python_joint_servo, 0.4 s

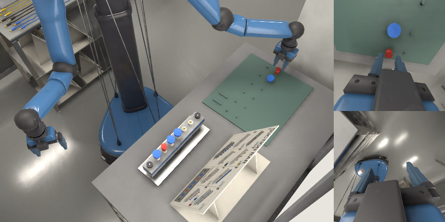R joints 24 9 105 0 -114 -24, 445 -377 145, 0 0 -100, 0 -100 0, 94. L joints 70 33 55 0 -88 -128, 269 723 67, 0 -1 -100, -85 -53 1, 36. Torso joints 743. Base. Camera 1078 -38 1207, -53 12 -84, 27 96 -4
right.servo_j([0.419, 0.156, 1.827, 0.002, -1.981, -0.418])
right.gripper.move(0.094)
left.servo_j([1.214, 0.571, 0.955, -0.001, -1.534, -2.225])
left.gripper.move(0.036)
torso.move(0.743)
base.move(0.000, 0.000, 0.000)

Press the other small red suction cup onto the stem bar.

left.servo_j([1.211, 0.574, 0.918, -0.002, -1.495, -2.223])
